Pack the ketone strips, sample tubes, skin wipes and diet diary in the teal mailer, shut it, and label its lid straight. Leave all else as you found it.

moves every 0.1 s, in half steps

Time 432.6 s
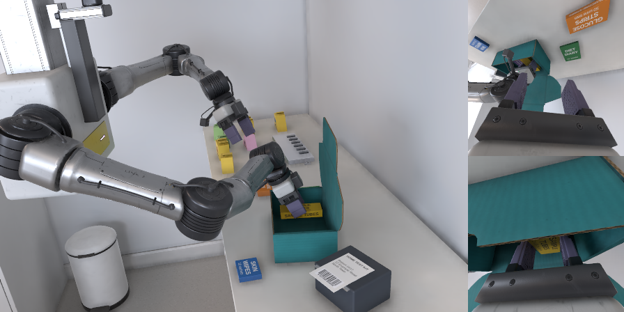C522 R529656505543590498505500600044e471608433 L495612547541587471559500581062e440561633

R500546500 Le500492500
R500530500500500500513 L500500500
R500514500 L500500500
hold
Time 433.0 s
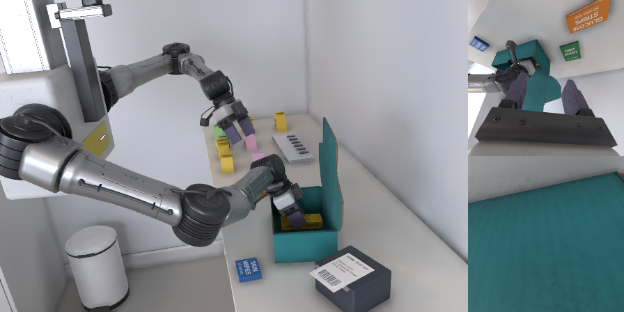C522 R529663505543590498505500600044e470611435 L495612547541587471559500581062e440560633

hold
hold
hold
hold
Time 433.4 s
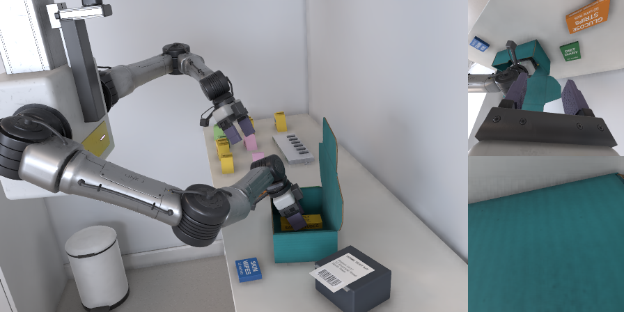C522 R529663505543590498505500600057e470611435 L495613547541587471559500581062e440560633

hold
R500480500
R502458500
R502432500
R500418498
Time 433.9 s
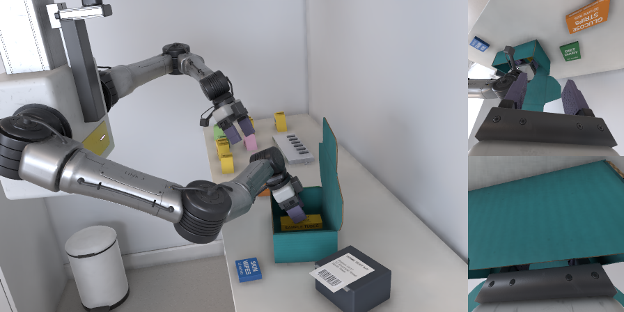C522 R529655505544590498505500600057e471607433 L495613548541587471559500581062e440560633

R494410494e515466483
R481418489500498500508
R455446472500494500500
R430476453500492498515
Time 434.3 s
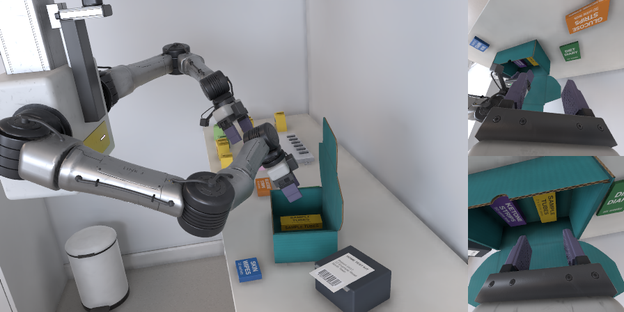C522 R525639502544590499503499600057e474601427 L495612548541587471559500581062e440560633

R419500436500490498500
R418512428500490498514
R428522421500492500500e463522406
R434524417500492500506e455520406
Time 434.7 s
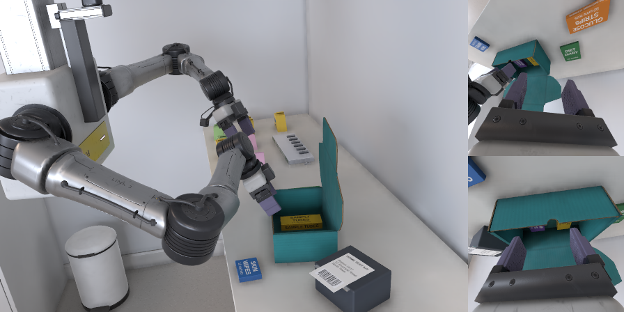C522 R509640488546589502496499600077e468604408 L495613547541587471559500581062e440561633

R436526413498492500500e451514404
R436524413498492500506
R436522415500494500500
R436522419500494500504
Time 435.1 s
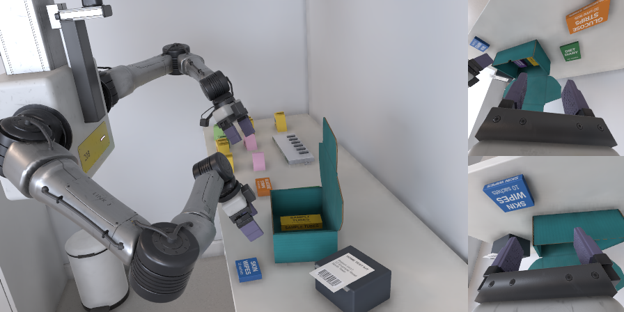C522 R495645470546589505490500600090e457606388 L495613547541587471559500581062e440561633

R449536428500496500500
R467552443500496500500
R488556469
R504546490
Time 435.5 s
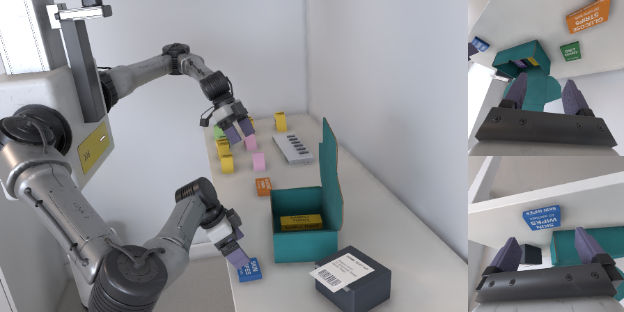C522 R487654458546589506488500599094e446607377 L495613547541587471559500581062e440561633

R508528500
hold
hold
hold
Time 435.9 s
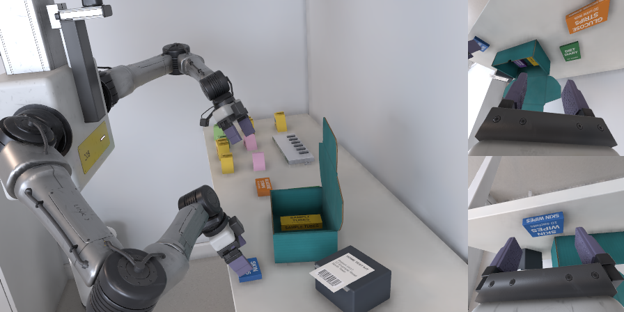C522 R488657458546589506488500599094e445608377 L495613547541587471559500581062e440561633

hold
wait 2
R504510500500500500497
R510520502
R512526503500498500500
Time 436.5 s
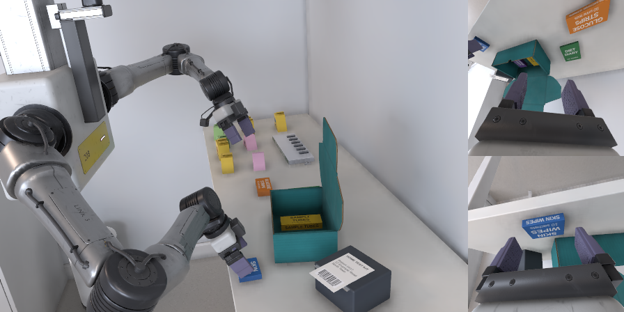C522 R489659458546589506488500599091e445609377 L495613547541587471559500581062e440561633

R514526503500498498490
R512524501
R510520502500500500500
R506512502
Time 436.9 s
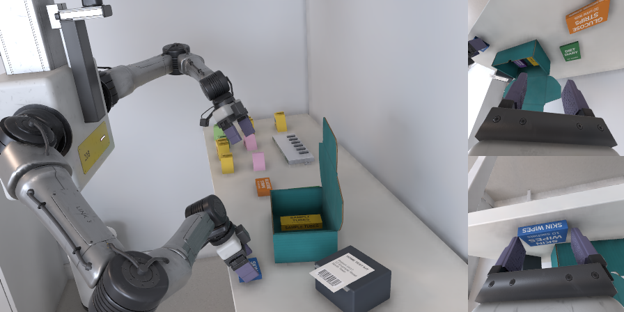C522 R491664459547588506487500599081e445611379 L495613547541587471559500581062e440561633

hold
hold
R500500498500500500485
hold
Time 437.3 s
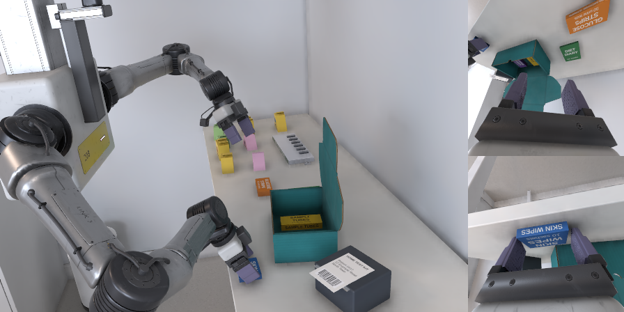C522 R492665459546588506487500599081e445611379 L495613547541587471559500581062e440561633

R500498500
hold
hold
hold
hold
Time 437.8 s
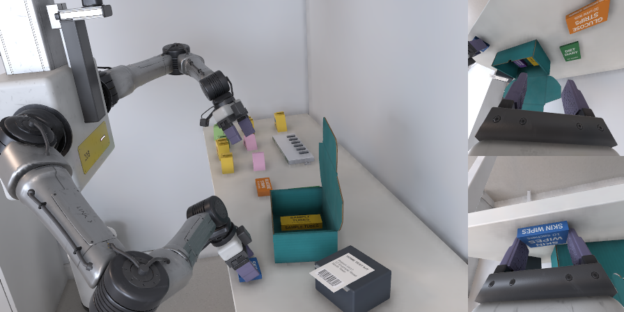C522 R492665459546588506487500599069e446611379 L495613547541587471559500581062e440561633

hold
R500480500 L514512501500494500503
R500458502 L532528502500486500509
R506434508 L552546504500476500500
R513418519502500500500 L566558507500470500516
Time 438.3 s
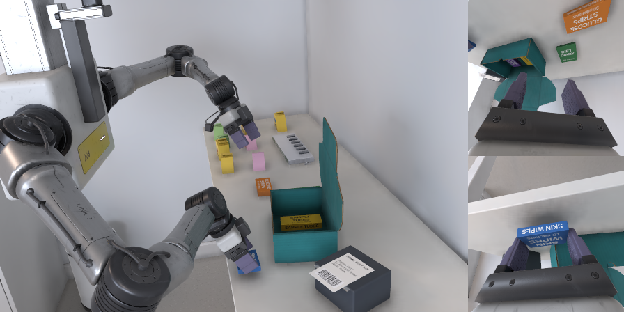C522 R492657459546588506487500599069e447608378 L501618548543587475551500586068e444563631

R524410535 L576566508500466500500
R534416544502500500500 L581568510500462498508e550528460
R560438545500506500500 L581570510500462498500
R586464538498512502500 L580570508500462498506
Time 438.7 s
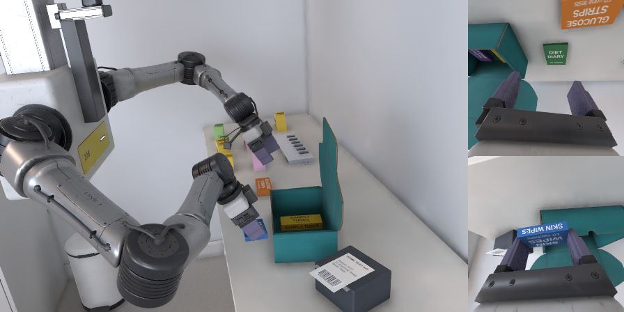C522 R500640467546588506488499599069e457602385 L517632550548586487527500596085e454569623

R598486537496516502500 L578574508500462500500
R598496539496516500500 L576574508500466500503
R590502544500516498500 L566576507500474498500e538542448
R582504546502514498500 L554574505500480498500e530536455
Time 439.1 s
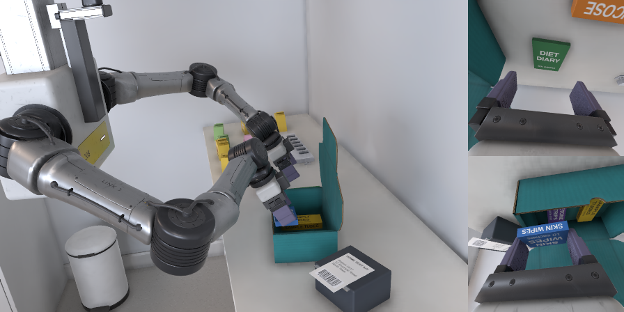C522 R520638475546589499500501600069e467600400 L533648551550586498503500600094e463579612

R562506539502510498500 L536562502
R543504530500506498500 L520548501500496500500
R523502515 L508526502
hold
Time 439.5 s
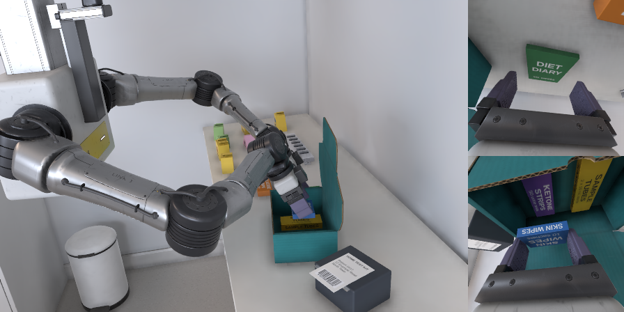C522 R530639482546589497505500600069e471599410 L538658551550586501498500600094e465584606

hold
hold
hold
R500518500 L508512500500500500497
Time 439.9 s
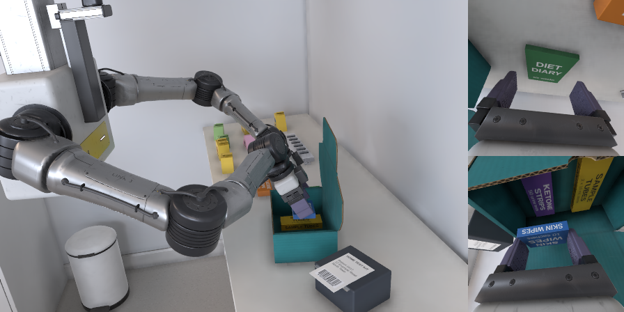C522 R530639482546589498505500600069e471599410 L539658551551586501498500600094e465584606

R498538498 L516526499
R498558498e486534503 L518532499
R498566498 L514526499
R500562502 L508516502
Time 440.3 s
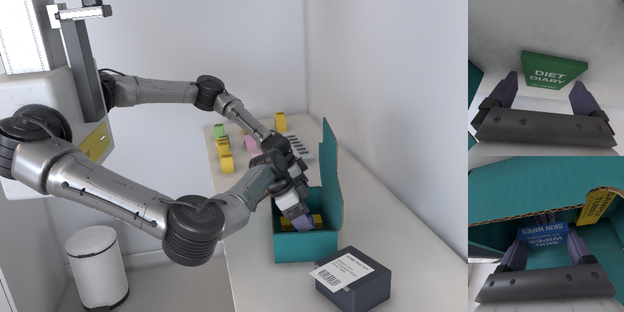C522 R530652481546589497505500600069e469605411 L542664551551586501498500600091e467588603

R500550502 L504506502500502500495
R500536500
R500524500
R500512500
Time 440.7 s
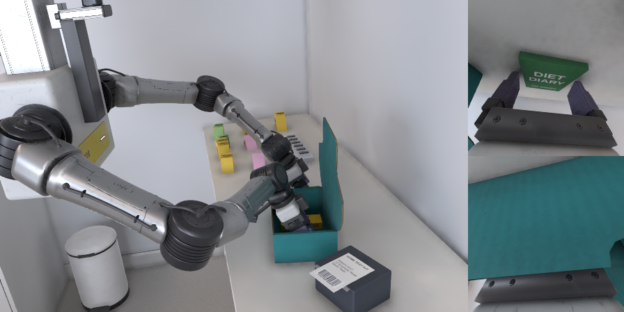C522 R530659481546589497505500600069e467608412 L542665551551586500499500600086e467588603

hold
hold
R500500500500500500513 L500500500500500500485
hold
hold
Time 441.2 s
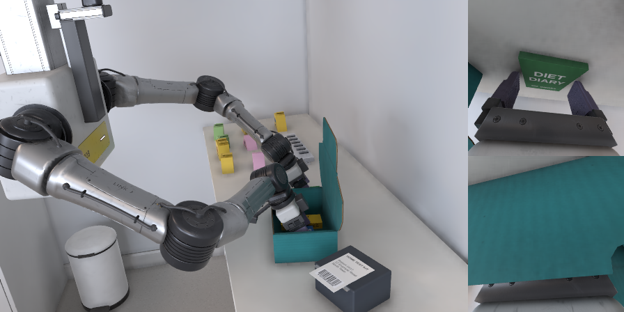C522 R530659481546589497505500600069e467609413 L542664551551586500499500600086e467588603

hold
hold
hold
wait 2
R500478500 L500480500
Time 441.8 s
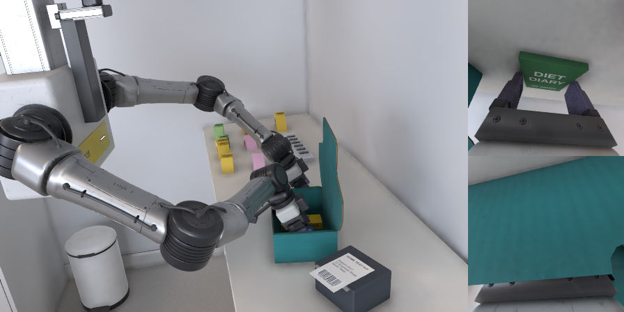C522 R530659481546589497505500600082e467609413 L542664551550586500499500600075e467588603

R500454500 L498456496
R502430500 L491432484e501458514
R500418496 L483420471500502500500
R489418475 L468420453500504500500
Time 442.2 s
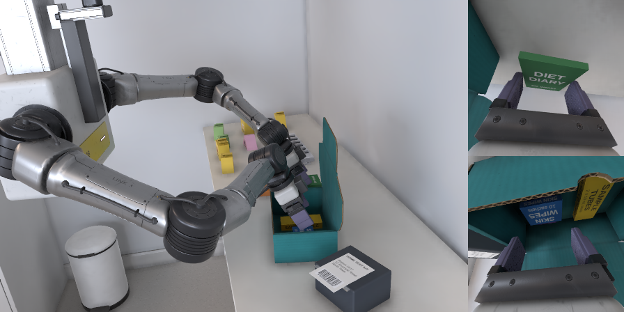C522 R530644481547588498505500600082e469603410 L539650547551586500500500600075e467581605

R478428449 L457426436498504498500
R464448424 L456438420498504500500
R458462410e462486410 L464448410500504502500e528474465
R455470402 L477466401504502504500e537480440
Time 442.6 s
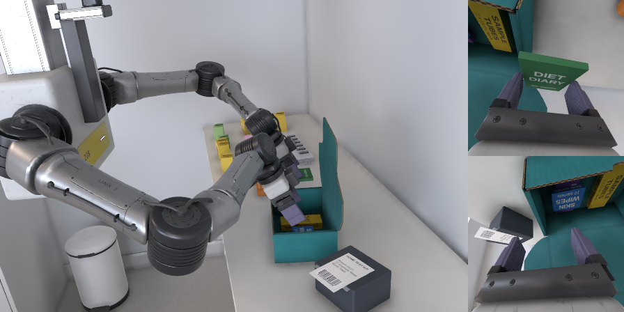C522 R522633465547588498505500600082e465597395 L531637531551586498503501600075e469575602

R455472402 L489482394506500504500e544494418
R457472406 L499498390506500506500e544502406
R460476414 L503504390504500504500e539506400
R469480431 L505508390e533510396
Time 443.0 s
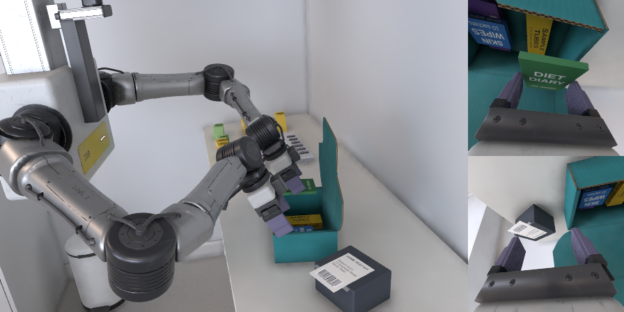C522 R514628448547588498505500600082e454593377 L530637511548588501503497600075e478575583

R478486453 L505510392e525514399
R489494477 L503508396498502498500e518516407
L501508404496504496500e510518419
R500500500 L500506424494504494500e507512436
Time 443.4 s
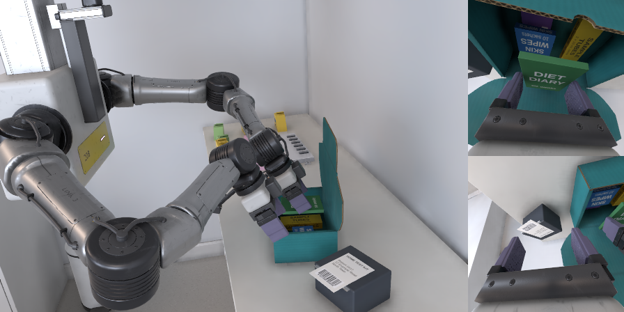C522 R510626442547588498505500600082e449591372 L530639486549587499504498600075e482578563

L501502446
L501502472
hold
hold
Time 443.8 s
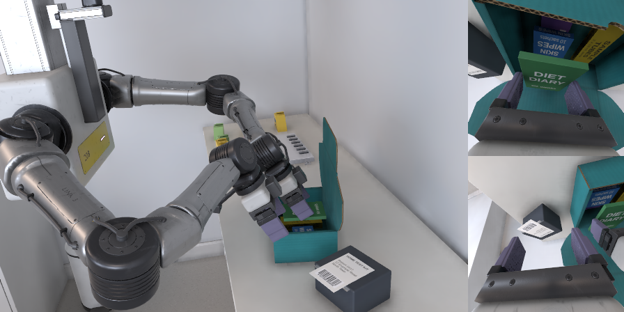C522 R510626442546589497505500600082e449591372 L530639481550586498505500600075e482579557

hold
hold
hold
L502514502
L502530502
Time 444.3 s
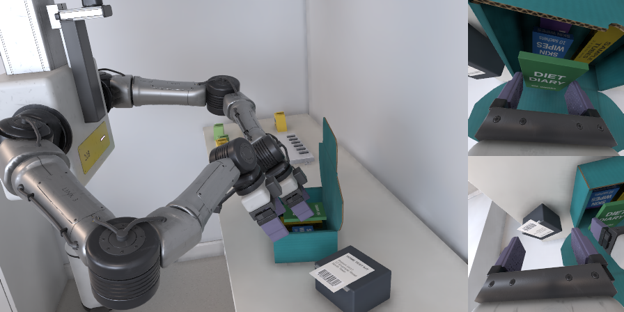C522 R511626442546588497505500600082e449591372 L531641481550586498505500600075e482580557

L500548502500500498500
L500554500
L500550500
L500538500
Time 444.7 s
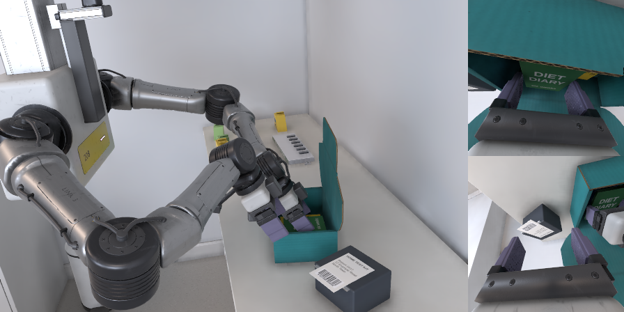C522 R510626442546589497505500600082e449591372 L530652481551586498505500600075e481586556

L500528500
L500520500500500500512
L500512500
L500504500
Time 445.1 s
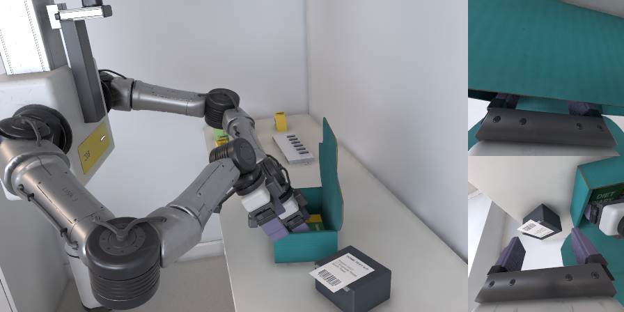C522 R510626442546589497505500600082e449591372 L531655481551586498505500600082e480589555

hold
hold
hold
R504498500504506502500 L500482500e504482502
R510496500508512506495 L500462500e506470506
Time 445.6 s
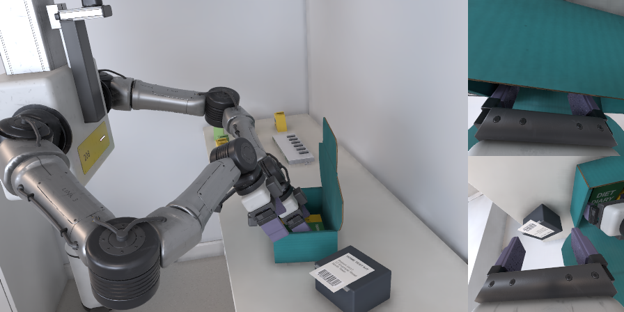C522 R511626442546589498506499600082e449591372 L530654481551586498505500600087e480588555

R516492499513518511500 L502440500e507462512
R520490497515524515491 L502432500e507460512
R522488497517528515500 L500438500
R524488499517528515491 L500454500502504500500
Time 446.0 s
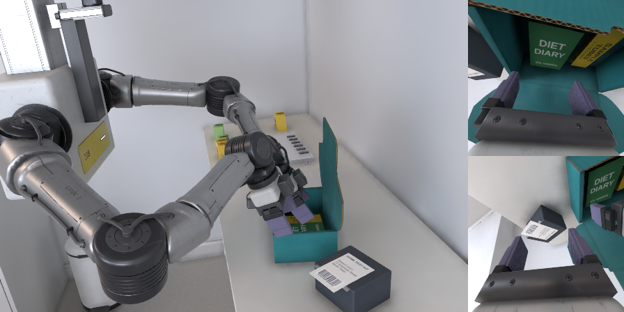C522 R515624441536593501526489596069e452591374 L531640481551586498505500600087e482580557

R524488499517528517500 L500476500512520501500
R524486499519528517496 L500492500524540501500
R522486499519530517500 L500500500538566498500
R522486497517530517496 L498498502546580498497e504458494
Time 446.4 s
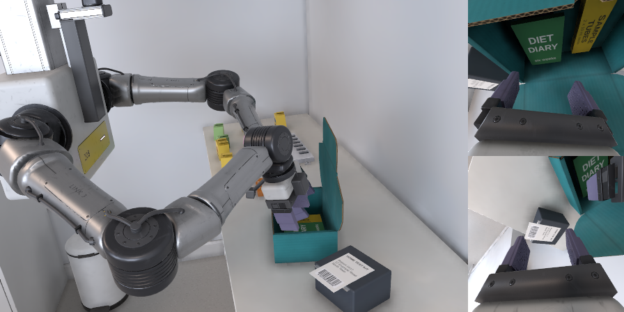C522 R520621441525597507547481586061e455591377 L531638481551586497539479590087e482576557

R524488499517528517500 L495488514532562500500
R526488499519528515496 L489474531510534502500
R524488501519528515500 L482464553496524506492
R522488501517528517497 L477452567492528506489
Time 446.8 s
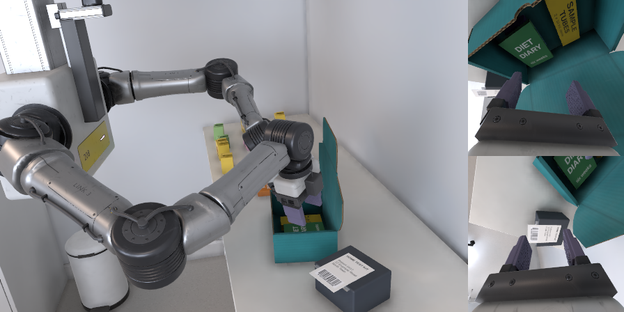C522 R525618440516597516566478572054e457591380 L528632489548587490563474573075e482568565

R524486501517528517500 L476442577490532508500
R526486499517530517496 L476440579488532509493
R524486499517530517500 L481440573488534509500e463464602
R524486499519528517496 L489442569488534509493
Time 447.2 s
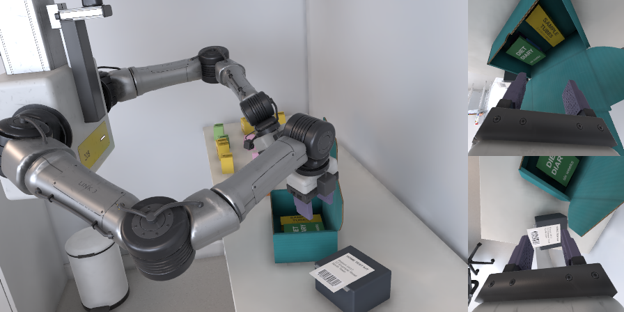C522 R530615440507596526582479553046e460590384 L524620505538588472580483557062e476561589

R524486499519528515500 L503444560488534509500
R526484501517530515496 L511448556488534511492
R526486501517530517500 L523452553488534509500
R526486499519528517496 L531460557488534509493
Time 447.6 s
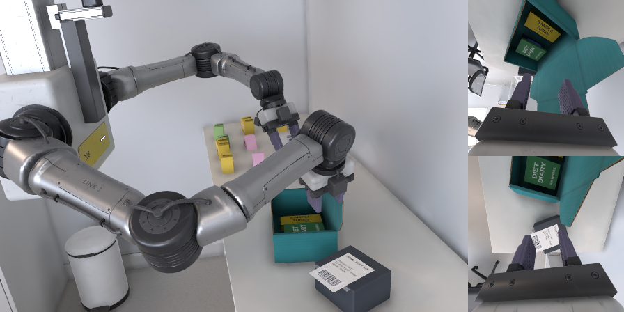C522 R536612440503592538594484532038e463590387 L527609517524587457593493537047e470559602

R526486499519528517500 L543472564488534509500
R526486499517528517496 L553482572488534507494
R526486501517528517500 L564492577490534504500
R526486501517528515497 L568502577492532502494
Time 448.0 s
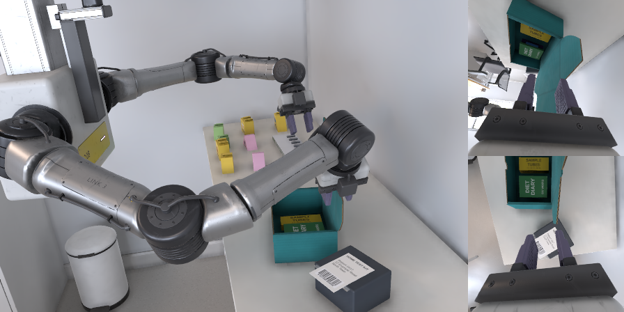C522 R541609440501587549599494510031e465589391 L539606532507584447599500514034e468565605

R524488503517528515500 L567508571492528502500
R522492509515526513500 L561512557494526502500e530516449
R517504523510518510500 L543518524496518502500e526510449
R510512532506508504500 L522522491498510500500e520510461
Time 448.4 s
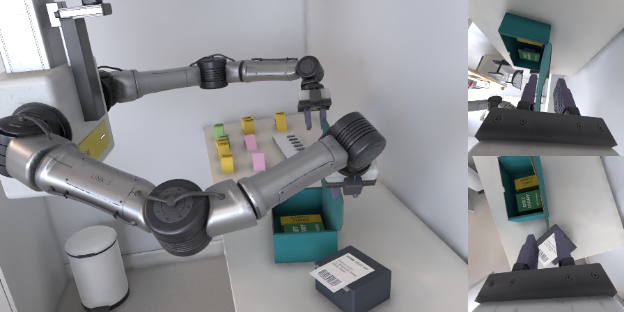C522 R545609443502582557600502494031e467588394 L550608541497582442600502498032e473569596

R503514526502502502500 L507518484
L502506492
R500500500
hold
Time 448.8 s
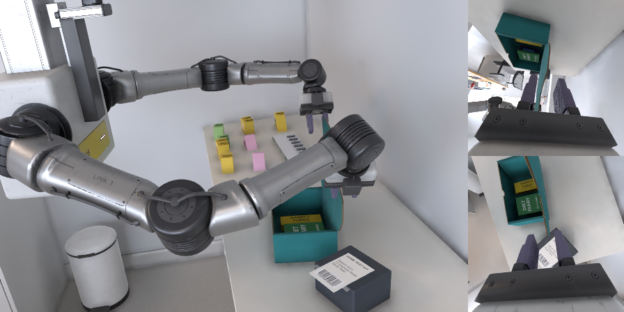C522 R546610445502582558600502494031e468589396 L550610539497582443600502497032e475571593

hold
hold
R500514510500500500497 L498514490500500500497
R503530520500500500493 L497528480500500500493
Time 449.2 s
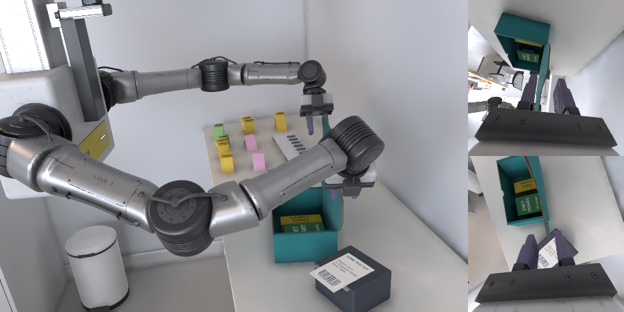C522 R546612446502582558600502494031e468590396 L550612538497582443600502497032e475571593

R501540526 L497540472
R501538526500500500489 L499538472500498500492
R501534522 L499536474
R501528520 L499528480500500500500
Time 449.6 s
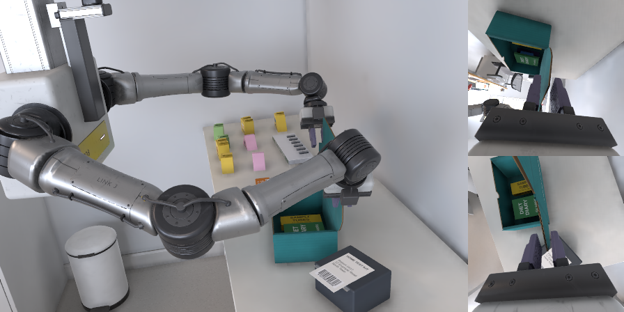C522 R546619451502582558600502494020e468594399 L550619532497582443600502498020e475575590

R499518512 L499516488
R500506504 L500506496
hold
R502498500500500500480 L500500500500500500480
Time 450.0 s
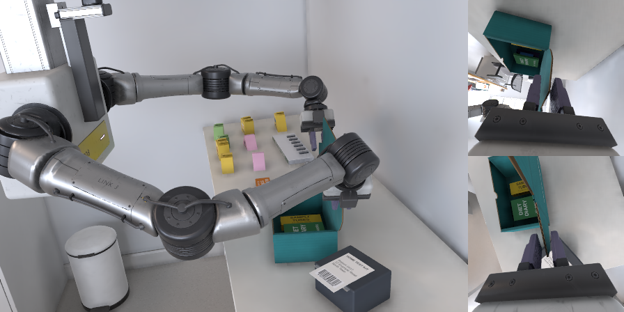C522 R546621452502582557600502494020e468595400 L549621531497582443600502498020e476577589

hold
hold
hold
hold
